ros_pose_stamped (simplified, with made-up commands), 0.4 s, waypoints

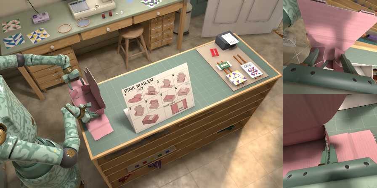R 491 -70 25, 62 5 -78, 9 -100 1, 3. L 457 178 40, 12 -67 -74, 99 7 10, 70. Base. Camera 466 -852 1220, 24 54 -81, 89 -45 -4
right_pose: {position: {x: 0.4913, y: -0.0703, z: 0.0253}, orientation: {x: -0.943, y: -0.044, z: -0.330, w: 0.012}}
right_gripper: {position: 0.0026}
left_pose: {position: {x: 0.4570, y: 0.1781, z: 0.0403}, orientation: {x: 0.648, y: 0.669, z: -0.213, w: 0.294}}
left_gripper: {position: 0.0702}
base: {forward: 0.0000, left: 0.0000, turn_left: 0.000}

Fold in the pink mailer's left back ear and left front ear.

right_pose: {position: {x: 0.4916, y: -0.0707, z: 0.0217}, orientation: {x: -0.941, y: -0.047, z: -0.334, w: 0.012}}
right_gripper: {position: 0.0000}
left_pose: {position: {x: 0.4569, y: 0.1557, z: 0.0353}, orientation: {x: 0.656, y: 0.657, z: -0.187, w: 0.320}}
left_gripper: {position: 0.0459}
base: {forward: -0.0001, left: -0.0006, turn_left: 0.000}
